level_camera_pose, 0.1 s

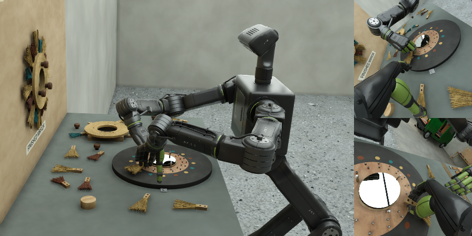R -75 691 1563, 0 100 1, 75 1 -66, 11, tips 15 33 124, 24 59 125, 6 59 125, -10 43 56, -22 42 51. L -40 636 1353, 0 100 0, 32 0 -95, 96, tips 15 18 120, 21 -111 121, 4 -112 122, -13 -113 118, -28 -110 98. Base. Camera 1580, 2 31 95, 100 -6 0
R481673641500600501575501434011t500500500i500500500m500500500r500500500l500500500 L490659588500600500532500405096t500500500i500500500m500500500r500500500l500500500 B500500500

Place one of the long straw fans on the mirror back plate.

R481673641500600501575501434000t502517494i498492497m499492497l501499501 Lt501501500
